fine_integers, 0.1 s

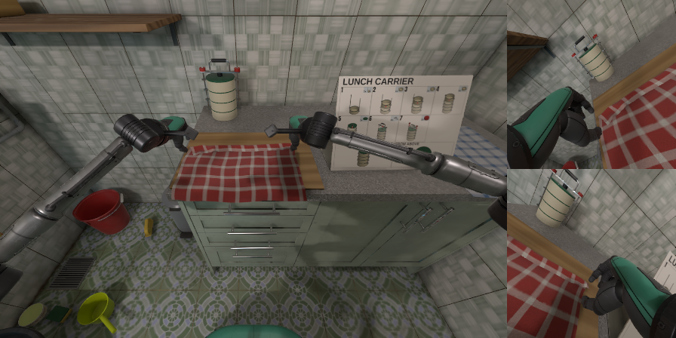R 619 -127 1004, 35 0 -94, 94 -1 35, 18, tips 15 24 124, 15 70 126, 7 44 74, -10 40 66, -22 39 60. L 606 220 1009, 36 -2 -93, -93 0 -36, 18, tips 15 -24 124, 15 -70 125, 7 -44 74, -10 -40 66, -21 -39 59. Base. Head 0 40. Camera 115 0 1363, 72 0 -69, 0 -100 0
61894,-12654,100426,20343,20225,3629,1793,1460,2390,12450,1541,6989,12586,666,4377,7407,-965,3999,6582,-2159,3928,5965,60561,22011,100941,-20197,20350,-3994,1820,1479,-2353,12443,1529,-6980,12512,662,-4366,7414,-980,-4003,6588,-2113,-3870,5948,0,0,0,17,6969

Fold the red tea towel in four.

58044,-12757,100745,19828,19711,4437,1878,1460,2290,12450,1536,7030,12585,661,4386,7365,-968,3990,6580,-2142,3933,5928,56710,22506,101262,-19665,19833,-4785,1871,1490,-2332,12444,1529,-7080,12512,658,-4378,7357,-988,-4001,6574,-2084,-3872,5948,-15,-3,0,4,6967
